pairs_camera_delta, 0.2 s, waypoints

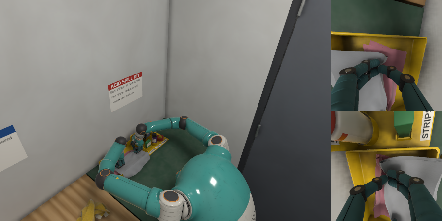R -223 283 1485, -27 70 66, 75 59 -31, 0, tips 0 -6 144, 12 9 146, -12 10 146. L -332 354 1375, -28 70 66, -73 -60 33, 0, tips 0 -9 140, 12 -23 145, -12 -23 145. Base. Camera 1117, 3 -84 -55

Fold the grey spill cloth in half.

R: position x=-16 y=+2 z=+15 rotation rx=+0.8 ry=-0.6 rz=+1.0 thumb thumb_x=+0 thumb_y=+9 thumb_z=-4 index index_x=+0 index_y=-8 index_z=-3 middle middle_x=+0 middle_y=-7 middle_z=-3 | L: position x=-15 y=+2 z=+15 rotation rx=-1.0 ry=+0.8 rz=-1.1 thumb thumb_x=+0 thumb_y=-1 thumb_z=+0 index index_x=+0 index_y=+2 index_z=+0 middle middle_x=+0 middle_y=+1 middle_z=+0 | base forward=+0 left=+0 turn_left=+0.0
